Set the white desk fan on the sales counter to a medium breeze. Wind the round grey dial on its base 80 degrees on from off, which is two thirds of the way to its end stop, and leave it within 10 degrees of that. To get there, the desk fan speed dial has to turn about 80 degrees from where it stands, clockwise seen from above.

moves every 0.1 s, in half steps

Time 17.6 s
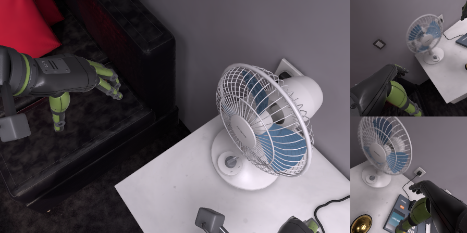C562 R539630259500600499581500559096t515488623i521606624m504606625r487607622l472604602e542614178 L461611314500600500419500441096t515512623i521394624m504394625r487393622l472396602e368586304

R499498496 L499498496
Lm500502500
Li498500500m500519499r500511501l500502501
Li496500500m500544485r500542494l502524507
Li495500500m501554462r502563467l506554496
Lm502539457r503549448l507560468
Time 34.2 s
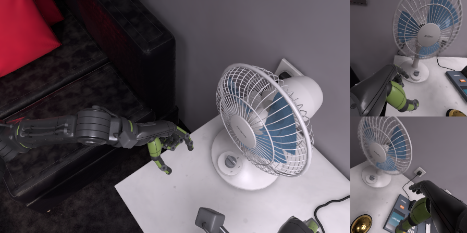C562 R539630259500600499581501559096t515488623i521606624m504606625r487607622l472604602e542614178 L501664311549574455433500426043t515493624i515414625m507457574r490460566l478461560e391661319

hold
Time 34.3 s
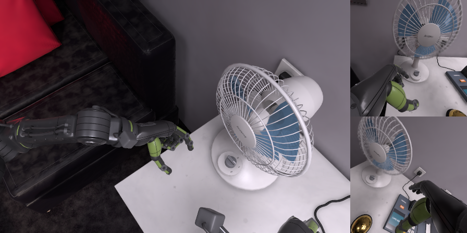C562 R539630259500600499581501559096t515488623i521606624m504606625r487607622l472604602e542614178 L501664311549574455433500426043t515493624i515414625m507457574r490460566l478461560e391661319

done
